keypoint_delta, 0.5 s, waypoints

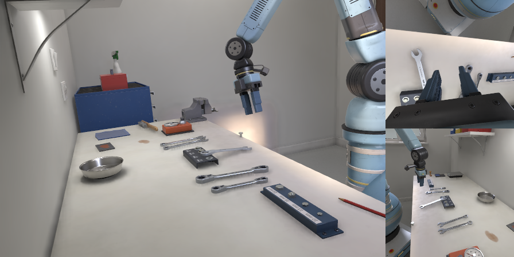R 201 201 1089, 14 96 -23, 54 -27 -80, 40. Camera 372, -2 22 97, 100 9 0

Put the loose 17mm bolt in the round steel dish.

R483552669495493447535486500
